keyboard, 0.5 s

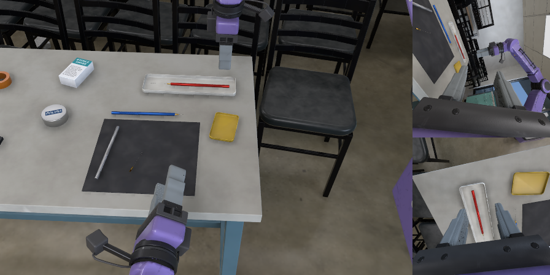R 53 577 813, -1 100 1, -5 0 -100, 50. L -56 542 400, 10 0 100, 43 -90 -4, 50. Camera 693, 1 73 68, 100 -1 0

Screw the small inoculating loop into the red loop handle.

R> d1 r3 s1
